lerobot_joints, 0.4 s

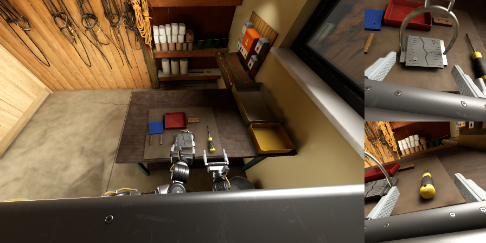R joints -2 19 -72 68 72 6 -140, 407 -214 54, 100 0 -6, 0 -100 -1, 110. L joints 9 2 -81 85 66 -40 -170, 429 -22 87, 83 -11 -55, -14 -99 -1, 110. Torso joints 933. Base. Head -2 55. Camera 122 -3 818, 57 -2 -82, -4 -100 0
{"right_j1.pos": -2.2, "right_j2.pos": 18.9, "right_j3.pos": -71.6, "right_j4.pos": 68.1, "right_j5.pos": 72.2, "right_j6.pos": 5.8, "right_j7.pos": -140.0, "right_grip.pos": 100, "left_j1.pos": 9.3, "left_j2.pos": 2.1, "left_j3.pos": -81.0, "left_j4.pos": 84.8, "left_j5.pos": 66.2, "left_j6.pos": -40.0, "left_j7.pos": -169.8, "left_grip.pos": 100, "t1.pos": 933.4, "forward.pos": 0.0, "left.pos": 0.0, "turn_left.pos": 0.0, "pan.pos": -2.5, "tilt.pos": 55.5}

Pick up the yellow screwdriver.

{"right_j1.pos": -2.2, "right_j2.pos": 18.8, "right_j3.pos": -71.6, "right_j4.pos": 67.9, "right_j5.pos": 72.2, "right_j6.pos": 5.8, "right_j7.pos": -139.9, "right_grip.pos": 100, "left_j1.pos": 7.4, "left_j2.pos": -5.2, "left_j3.pos": -79.5, "left_j4.pos": 74.1, "left_j5.pos": 71.0, "left_j6.pos": -38.7, "left_j7.pos": -166.7, "left_grip.pos": 100, "t1.pos": 933.9, "forward.pos": 0.0, "left.pos": 0.0, "turn_left.pos": 0.0, "pan.pos": -2.5, "tilt.pos": 55.4}
